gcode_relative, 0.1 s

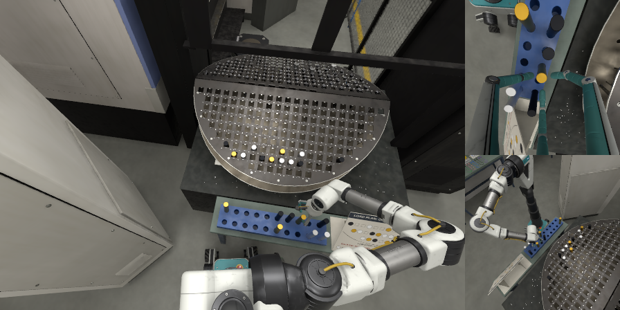R 310 -397 183, 0 0 -100, 89 -45 0, 42, tips 0 -28 199, 24 14 200, -24 13 199. Base. Camera 39 -14 1366, 48 -1 -88, -4 -100 -1

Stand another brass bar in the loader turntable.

G91 G1 X0.0 Y0.0 Z-4.7 A0.0 B0.0 C0.0 S40.7
M100 (thumb) 0.0 2.5 0.3
M100 (index) -2.1 -1.0 0.0
M100 (middle) 2.0 -1.0 0.0
